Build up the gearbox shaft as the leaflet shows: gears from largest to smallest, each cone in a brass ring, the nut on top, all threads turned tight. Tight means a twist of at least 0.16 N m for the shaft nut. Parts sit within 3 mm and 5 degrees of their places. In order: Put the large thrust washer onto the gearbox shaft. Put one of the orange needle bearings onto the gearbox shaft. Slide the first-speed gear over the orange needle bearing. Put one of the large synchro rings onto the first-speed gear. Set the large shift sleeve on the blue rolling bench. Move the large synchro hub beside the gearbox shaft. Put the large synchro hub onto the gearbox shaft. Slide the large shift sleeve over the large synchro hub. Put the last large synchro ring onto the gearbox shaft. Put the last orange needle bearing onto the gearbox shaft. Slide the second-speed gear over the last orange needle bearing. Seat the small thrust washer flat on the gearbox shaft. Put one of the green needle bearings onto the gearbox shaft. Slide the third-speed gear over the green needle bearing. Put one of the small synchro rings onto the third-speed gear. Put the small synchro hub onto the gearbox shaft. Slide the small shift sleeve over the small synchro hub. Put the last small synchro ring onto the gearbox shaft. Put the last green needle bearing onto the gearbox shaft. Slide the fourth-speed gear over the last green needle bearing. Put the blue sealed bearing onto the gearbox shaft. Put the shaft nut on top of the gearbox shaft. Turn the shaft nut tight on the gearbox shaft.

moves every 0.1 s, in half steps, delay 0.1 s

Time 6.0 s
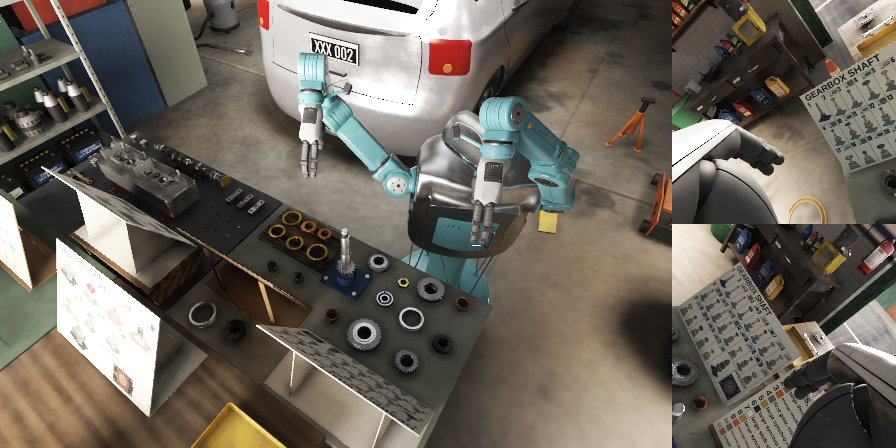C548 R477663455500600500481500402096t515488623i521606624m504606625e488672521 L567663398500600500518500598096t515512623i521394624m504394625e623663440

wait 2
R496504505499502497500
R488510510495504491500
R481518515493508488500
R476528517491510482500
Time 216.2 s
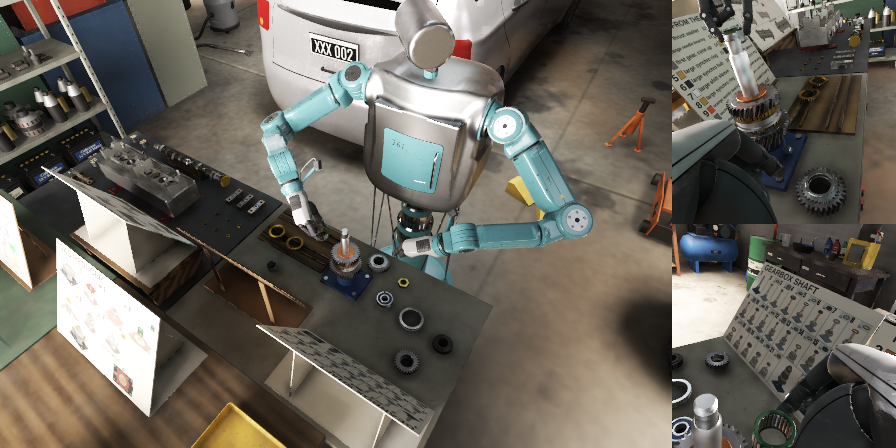C548 R479714438549587496491500400017t515525624i515568625m507545563e441692534 L544744441495589546599500510058t515505625i515406627m506456574e642702428

R563450495
R555480496
R543504499
R525510499
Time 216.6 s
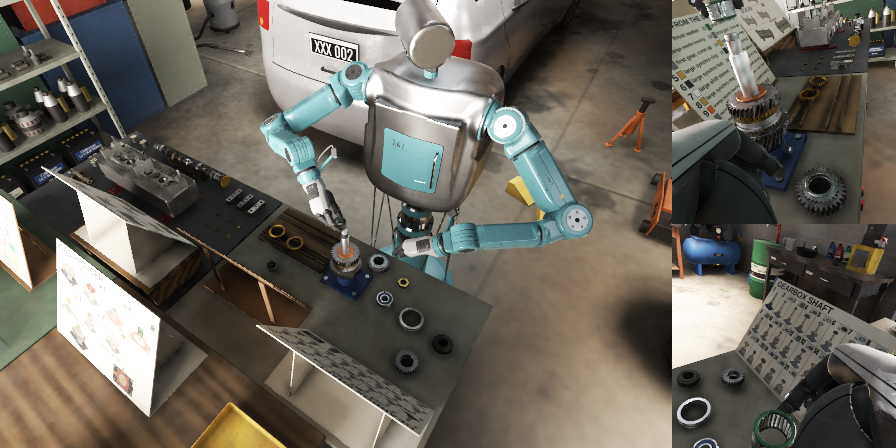C548 R492706438550587496491500400017t515525624i515568625m507545563e441690527 L544744441495589546599500510058t515505625i515406627m506456574e642702428

R509504500
hold
hold
hold
R500514500
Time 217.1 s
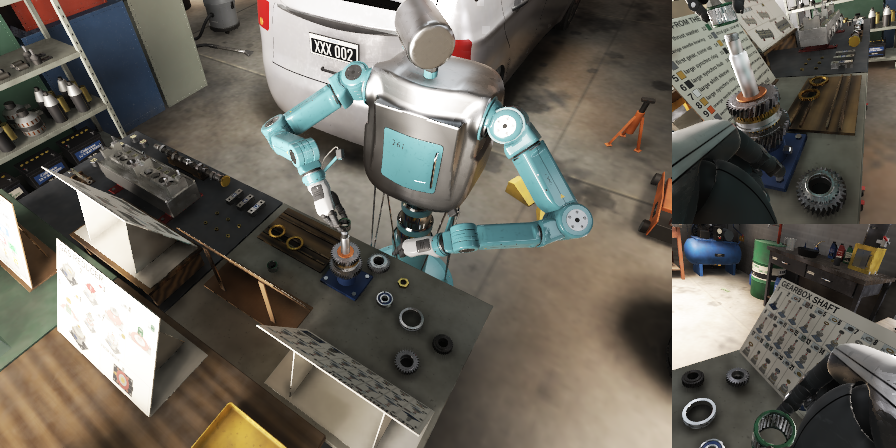C548 R494707438550587496492500400017t515525624i515568625m507545563e442691526 L544744441495589546599500510058t515505625i515406627m506456574e642702428

R500530500
R499540502
R500542500
R500536500
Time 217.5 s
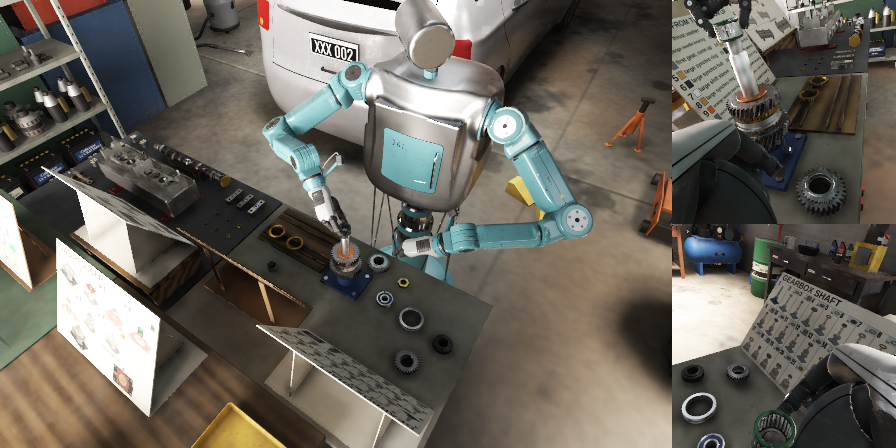C548 R494714438550587496492500400017t515525624i515568625m507545563e443694528 L544744441495589546599500510058t515505625i515406627m506456574e642702428

R500528500
R500528500
R500536500
R500546500
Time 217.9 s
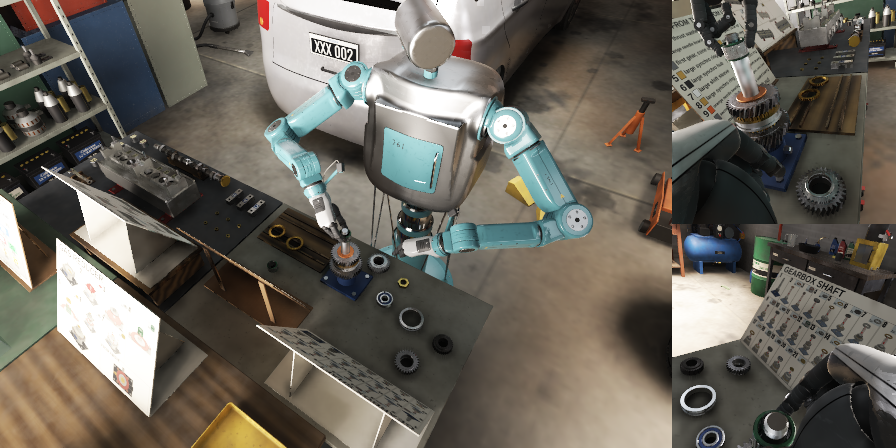C548 R494719438550587496492500400017t516525624i515568625m507545563e444696529 L544744441495589546599500510058t515505625i515406627m506456574e642702428

R500550500
R500552500e506514510
R501550498
R498538499
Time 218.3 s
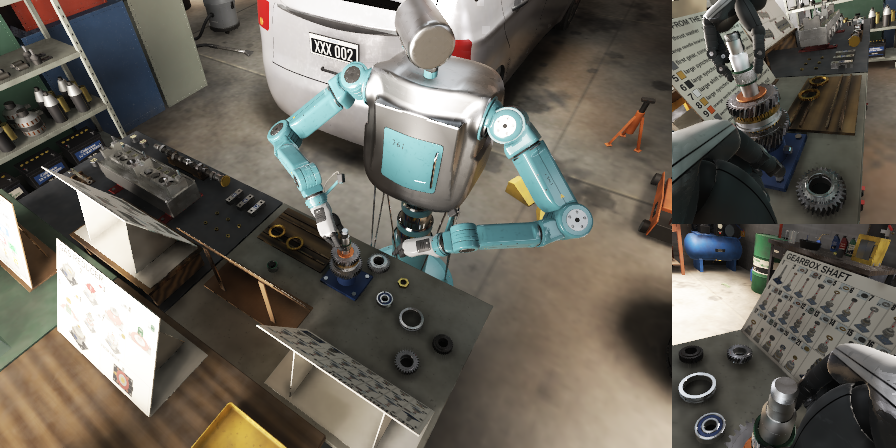C548 R494730438550587496492500400017t516525624i515568625m507545563e445700531 L544744441495589546599500510058t515505625i515406627m506456574e642702428

R500524500
R500512500
hold
hold
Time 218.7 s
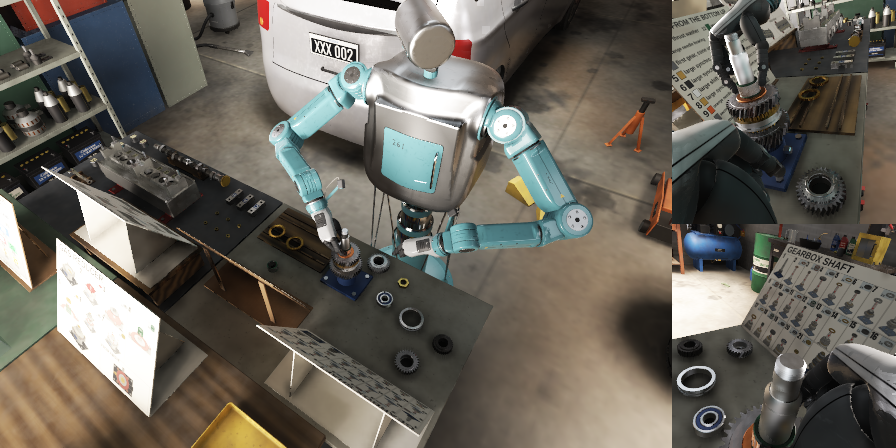C548 R494734438550587496492500400017t516525624i515568625m507545563e446701532 L544744441495589546599500510058t515505625i515406627m506456574e642702428

Rt501513497i502488497
R501502498t499500500i500500501
Rt500499500i500501500
R500502500t500499500i500501500
Rt500499500i500502500
Rt500498500i500503500
Rt500494500i500506500m500499504
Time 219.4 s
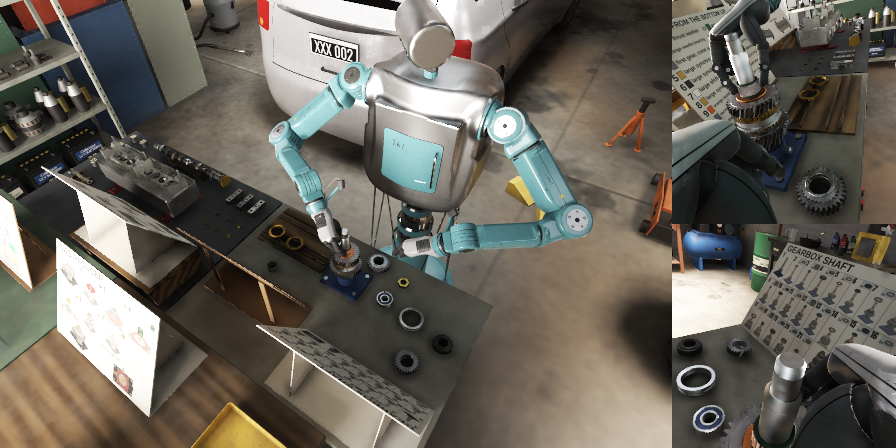C548 R494734438550587496492500400022t515521624i515571625m507545563e446701532 L544744441495589546599500510058t515505625i515406627m506456574e642702428

Rt500496500m500498507
Ri500503500m500498507
Rm500500506
Rm500501505
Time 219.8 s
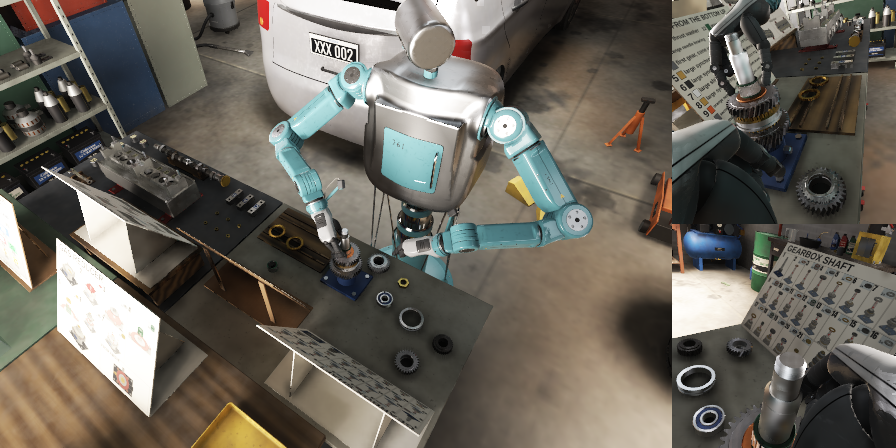C548 R494734438550587496492500400027t515517624i515576625m507542570e446701532 L544744441495589546599500510058t515505625i515406627m506456574e642702428

R493490501 L491510505500504500500
R479472501 L475528514498510499500
R455458505 L454546526498516499500
R432452511 L437560534500520500500
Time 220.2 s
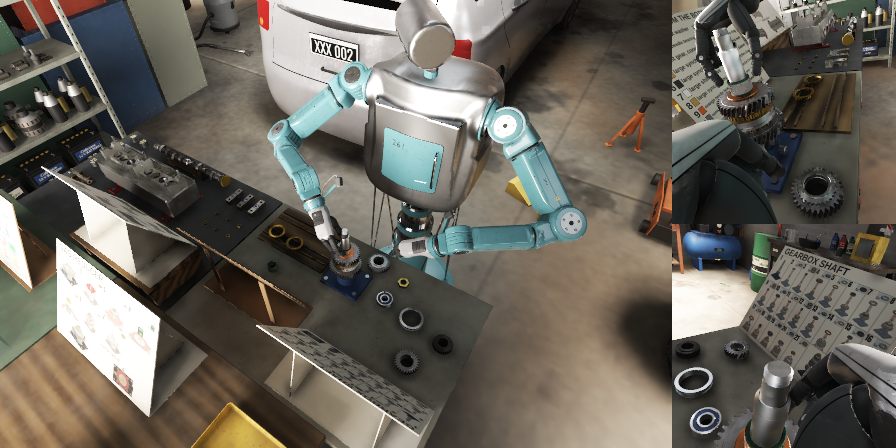C548 R491730438550587496492500400028t515517624i515576625m507543574e445700532 L541748443498589545600500506058t515505625i515406627m506456574e639704429

R425470530500506500500 L436562535500520500500
R432504556500512500500 L447552530500518500500
R449534577500518500500 L468534520497512501500
R464552587500520500500 L487514509
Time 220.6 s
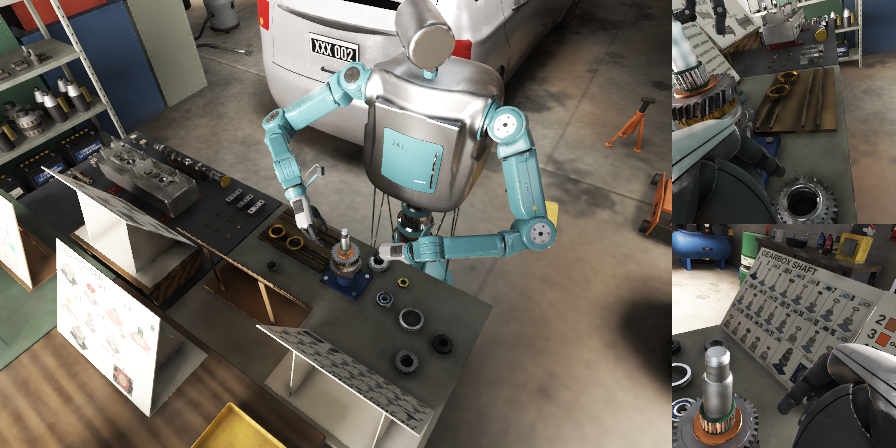C548 R475728448549587492484500401028t515517624i515576625m507544574e440695547 L529760449504589546600500491058t515505625i515406627m506456574e622714430

R472560589500520500500
R474564590500520500500
R476556580500518500500 L500500500
R480544564500514500500
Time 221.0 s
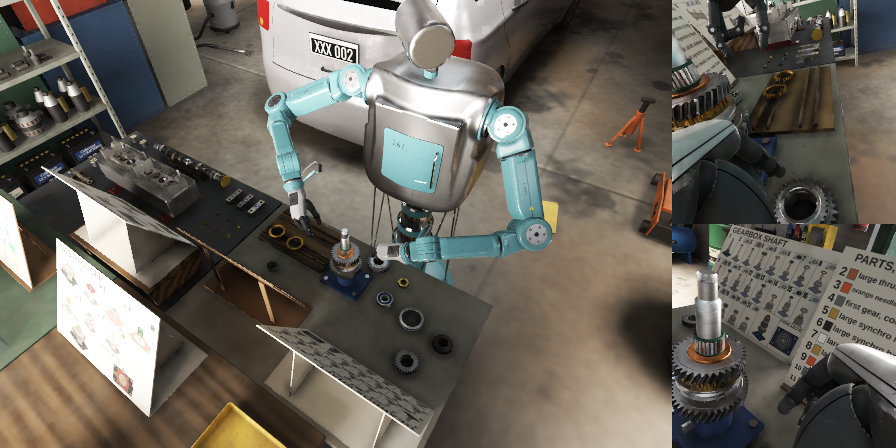C548 R470739464547587485471500404028t515517624i515576625m507544574e440692563 L528760449504589545600500491058t515505625i515406627m506456574e621714430

R487528540500510500500
R495514520
hold
hold
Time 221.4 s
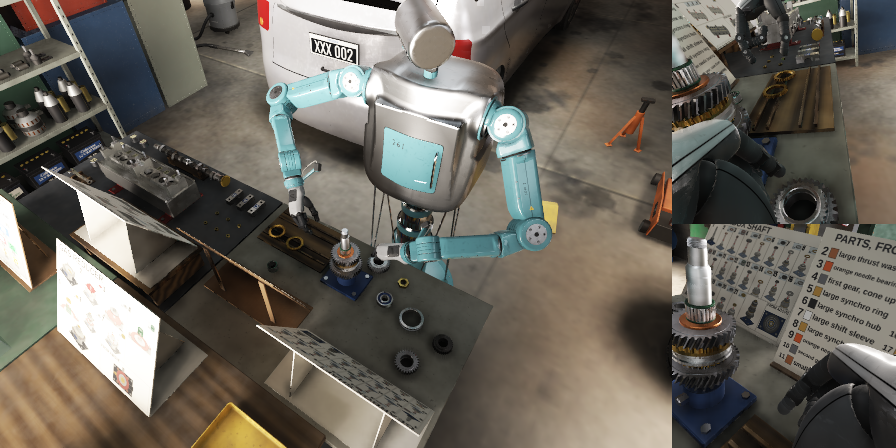C548 R468744471547587482465499406028t515517624i515576625m507544574e441688573 L528760449504589545600500491058t515505625i515406627m506456574e621714430

hold
Rt500495500i500506500 L486514506
Rt500491500i500509500 L472530511502500501500
L468540515
L474542512
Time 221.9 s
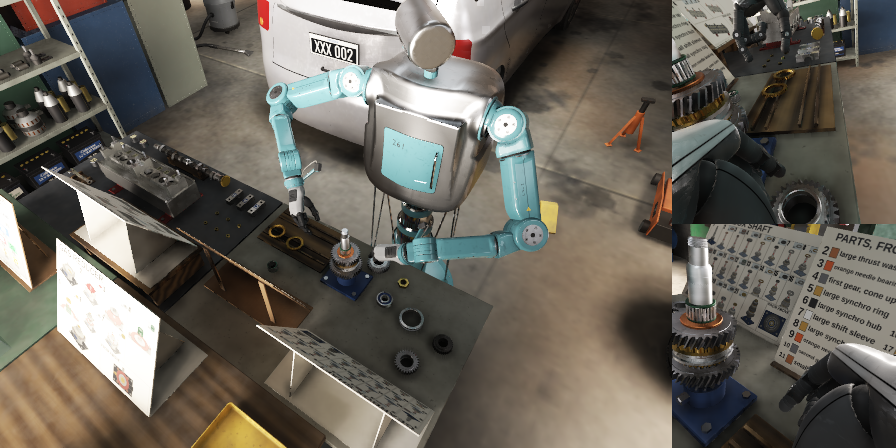C548 R468744471547587483466500406035t515513624i515581625m507544574e441688573 L525763450504589545600500491058t515505625i515406627m506456574e618716432

L485542508
L495538502
L499522502
L500508500
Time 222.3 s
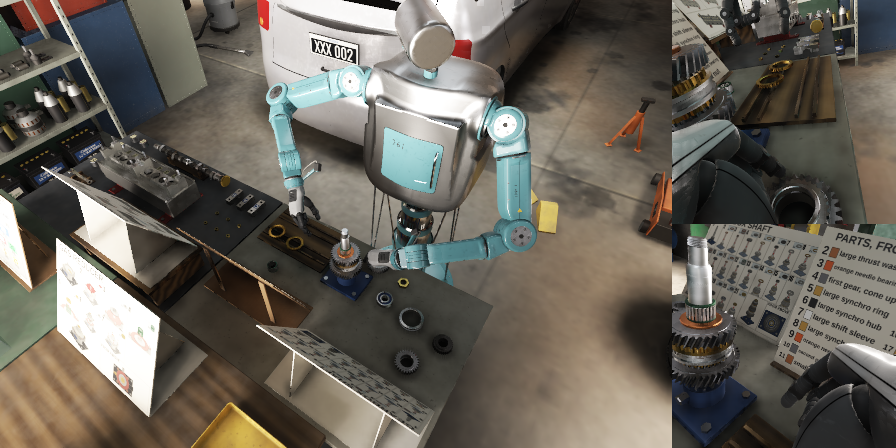C548 R468744471547587483466500406041t515508624i515585625m507544574e441688573 L522772452504589546600500491058t515505625i515406627m506456574e614719434

hold
hold
hold
L500498500t500496500i500497499
L498496499
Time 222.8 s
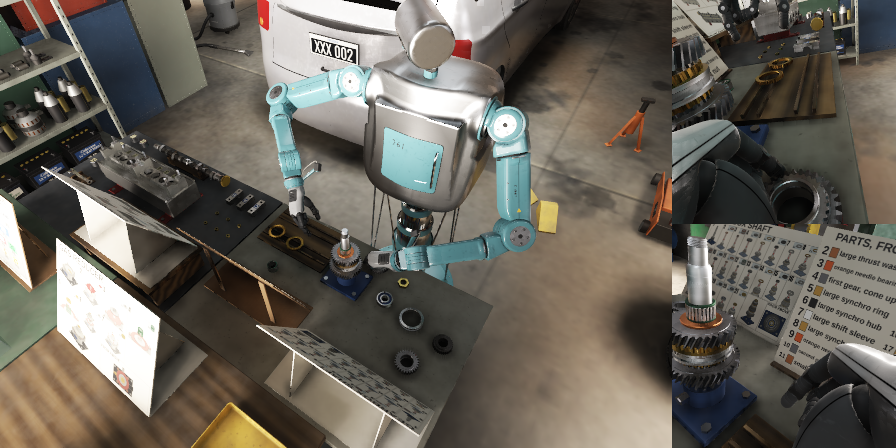C548 R468744471547587483466500406041t515508624i515585625m507544574e441688573 L522773452504589546600500491058t515505625i515406627m506456574e614719435

Lt500496500
Lt500496500i500496498
Li500496498
Lt500497500i500494498
Lt500497500i500491498
Lt500501500i500492498
